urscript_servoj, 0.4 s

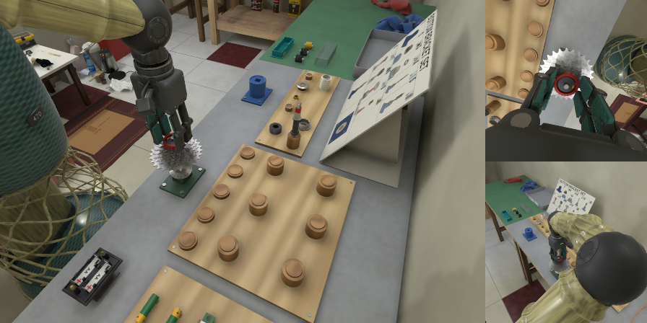R joints 148 27 39 116 -45 -61 -21, 621 -100 139, 0 1 -100, -96 27 1, 42. Torso joints 469. Camera 837 -535 546, -10 68 -73, 99 14 -1
servoj([2.5913, 0.4676, 0.6857, 2.0221, -0.7853, -1.0656, -0.3706])
rq_move(160)
set_torso([0.469])

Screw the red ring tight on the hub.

servoj([2.7123, 0.2918, 0.4970, 2.0210, -0.5581, -0.9379, 0.3716])
rq_move(188)
set_torso([0.468])
